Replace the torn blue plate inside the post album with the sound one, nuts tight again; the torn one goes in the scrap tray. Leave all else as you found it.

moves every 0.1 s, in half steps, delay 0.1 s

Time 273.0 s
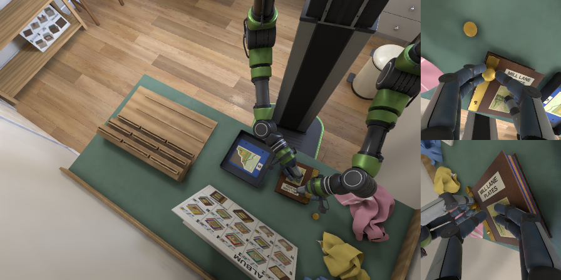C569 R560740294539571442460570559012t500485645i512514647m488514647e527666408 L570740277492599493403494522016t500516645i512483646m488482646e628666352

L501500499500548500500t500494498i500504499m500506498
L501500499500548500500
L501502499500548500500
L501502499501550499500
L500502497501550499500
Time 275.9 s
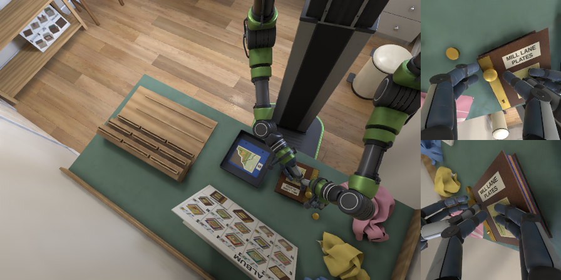C569 R560740294539571442460570559011t500486645i512514647m488514647e527666408 L570740277491600500437494577042t500530645i512471646m488471646e622664339

L497502500502454487500
Rt500498500 L499502499502452487500
L499500499501456489500t500499500
Rt500500499 L508500500500466492500
Rt500501500 L524502503
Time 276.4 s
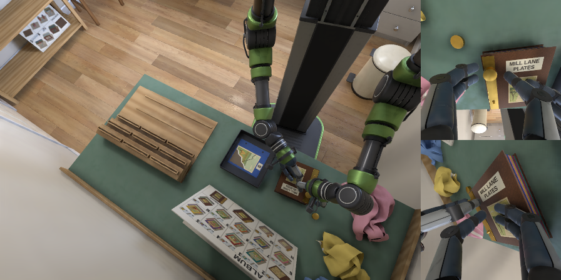C569 R560740294539571442460570559014t500483645i512514647m488514647e527666408 L571741277499600500416499554043t500531645i512471646m488471646e623665343

L537502502
L544502504
L544502501
L541502492t500499500
L535500479
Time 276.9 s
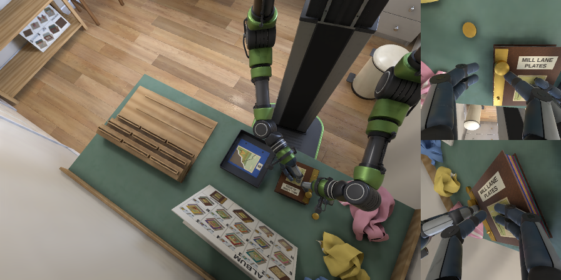C569 R560740294539571442460570559013t500484646i512514647m488514647e527666408 L579741278500600500414500551044t500533646i512471646m488471646e626666346

L527500465t500496500
L514500455
L495500450
L478500455t500499500
Ri500517503 L463502468t500501500
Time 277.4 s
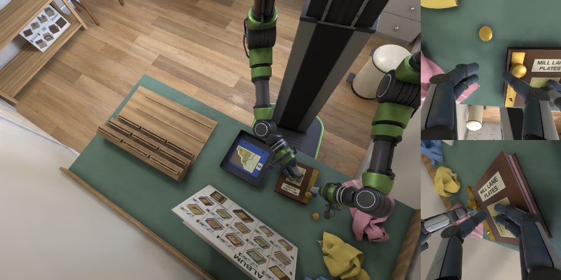C569 R560740294539571442460570559013t500484646i512514647m488514647e527666408 L582741271500600500414500551039t500527645i512471646m488471646e624664340

L458502487t500502500
L459502502t500503500
L467502517t500504500
L477502529t500506501
Rm500518503 L491502538t500506501
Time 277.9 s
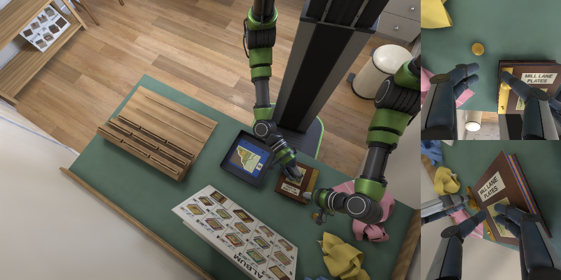C569 R560740294539572442460570559013t500484646i512514647m488514647e527666409 L574741270500600499414500551038t500527645i512471646m488471646e622664338

L508502544t500506501
Ri500517502 L520502544
L531502534t500499500
L536500516t500496500
Ri500518503m500519503 L538502498t500495499
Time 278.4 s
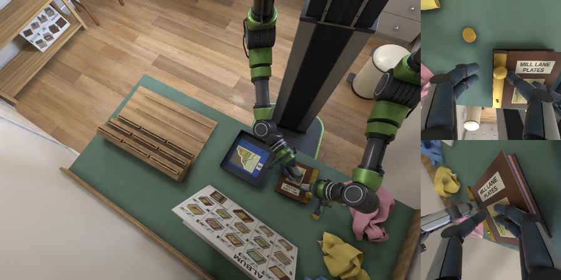C569 R560740294539571442460570559012t500484646i512513646m488514647e527666408 L576741277500600500414500551047t500535646i512471646m488471646e625666346

L534500480t500495499
L526500466t500494499
Ri500519504 L514500455t500494499
L495500450t500495499
L478500455500498500500t500498500
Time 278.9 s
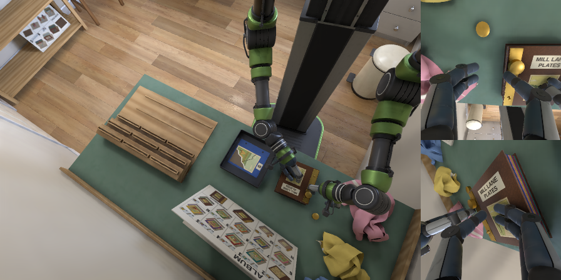C569 R560740294539571442460570559012t500484646i512514646m488514646e527666408 L582741273500600500414500552040t500528645i512471646m488471646e625665342

L466500469t500500501
L461502487t500501501
L459500502t500503501
Rm500520504 L467500517
L477502529t500505501
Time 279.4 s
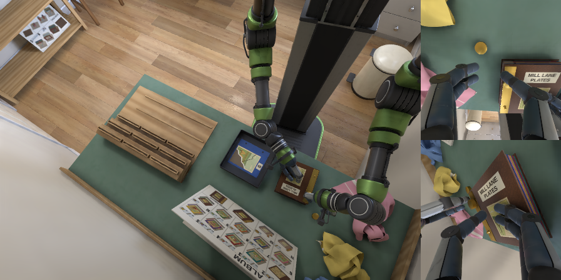C569 R560740294539571442460570559012t500484646i512514647m488514647e527666409 L575741269500600500414500551037t500526645i512471646m488471646e622664337

Ri500519504 L491502538t500506501
L508502544t500506500
L522504545t500503500
L531502534
L537502517t500496499
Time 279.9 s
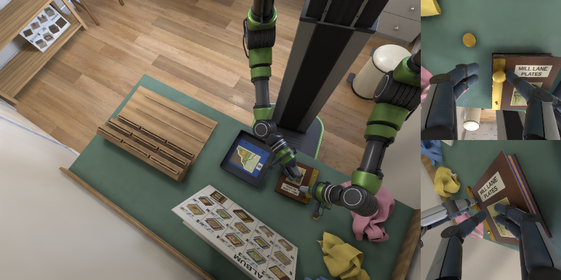C569 R560740294539571442460570559013t500484646i512514647m488514647e527666408 L575741276500600500414500551047t500535646i512471646m488471646e625665344

L540502499t500495499
Rm500519503 L532500487t500495499
Ri500518503 L519500488t500495499
Lt500494500
hold
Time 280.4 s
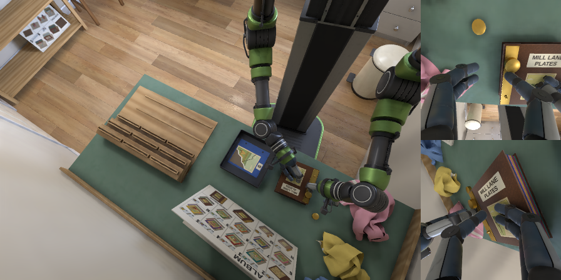C569 R560740294539571442460570559013t500484646i512515647m488514647e527666408 L581741277500600500414500551043t500531645i512471646m488471646e626666346

Lt500497500
hold
L499502496
Ri500517503m500518503 L504502483t500501500
L506500468
